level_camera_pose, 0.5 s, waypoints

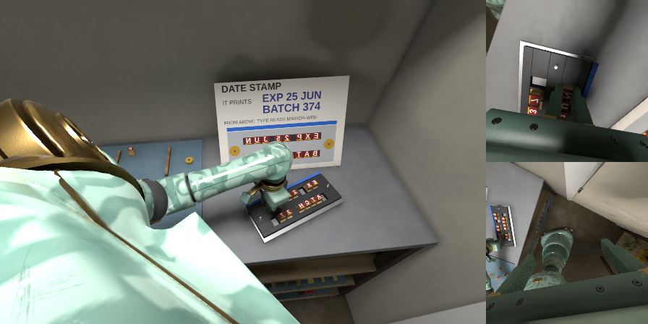R 453 136 25, 1 100 1, 69 0 -72, 110. L 71 626 346, 0 100 0, -46 0 89, 15. Base. Head 46 51. Camera 669, 0 77 63, 100 0 0
R613534256501600501569500428110 L518657337500600500454500589015 B500500500 E500500

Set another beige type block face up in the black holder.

L517652336500600500454500589027
